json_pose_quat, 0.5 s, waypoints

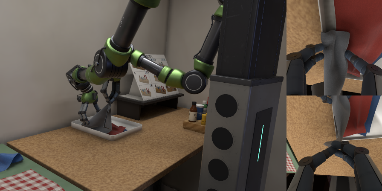R 464 68 985, -2 14 -99, 12 -98 -14, 0, tips 0 -3 141, 12 3 143, -12 6 145. L 588 74 856, -27 7 -96, 10 -99 -10, 44, tips 0 31 145, 12 -30 146, -12 -30 147. Base. Camera -419 752 1226, 69 -70 -19, -71 -71 6
{"right": {"position": [0.464, 0.068, 0.985], "rotation": [0.069, -0.996, -0.060, 0.004], "gripper": 0.000, "thumb": [0.000, -0.003, 0.141], "index": [0.012, 0.003, 0.143], "middle": [-0.012, 0.006, 0.145]}, "left": {"position": [0.588, 0.074, 0.856], "rotation": [0.044, -0.988, -0.056, 0.134], "gripper": 0.044, "thumb": [0.000, 0.031, 0.145], "index": [0.012, -0.030, 0.146], "middle": [-0.012, -0.030, 0.147]}, "base": [0.000, 0.000, 0.000]}

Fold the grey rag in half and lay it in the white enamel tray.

{"right": {"gripper": 0.001, "thumb": [0.000, 0.009, 0.135], "index": [0.012, -0.004, 0.140], "middle": [-0.012, -0.006, 0.139]}, "left": {"position": [0.591, 0.081, 0.872], "rotation": [0.033, -0.989, -0.054, 0.131], "gripper": 0.035, "thumb": [0.000, 0.027, 0.145], "index": [0.012, -0.027, 0.146], "middle": [-0.012, -0.026, 0.146]}}
